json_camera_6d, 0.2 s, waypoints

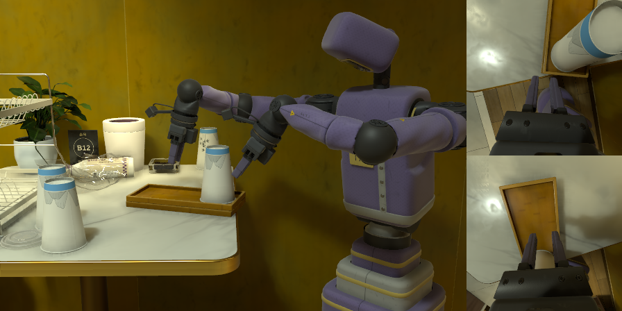R -152 6 1259, -24 93 27, 29 -20 94, 24. L 13 36 1117, -55 77 33, 30 -19 93, 18. Camera 378, 0 -98 -21
{"right": {"position": [-0.152, 0.006, 1.259], "rotation": [-0.924, -0.308, 0.226, 0.295, -0.196, 0.935], "gripper": 0.024}, "left": {"position": [0.013, 0.036, 1.117], "rotation": [-0.783, -0.610, 0.122, 0.298, -0.195, 0.935], "gripper": 0.018}}

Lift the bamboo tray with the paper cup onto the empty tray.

{"right": {"position": [-0.167, -0.005, 1.240], "rotation": [-0.929, -0.304, 0.213, 0.281, -0.201, 0.938], "gripper": 0.068}, "left": {"position": [0.033, 0.022, 1.108], "rotation": [-0.783, -0.610, 0.122, 0.296, -0.193, 0.936], "gripper": 0.068}}
